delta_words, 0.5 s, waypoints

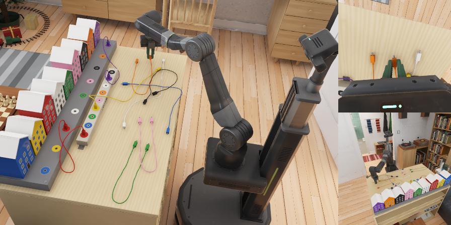R -26 1054 1505, 0 100 0, 99 0 15, 12. Base. Camera 1962, 5 70 71, 100 -7 0

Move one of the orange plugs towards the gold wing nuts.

R right 71 up 16 near 16 cw 32 close 12 B500500500
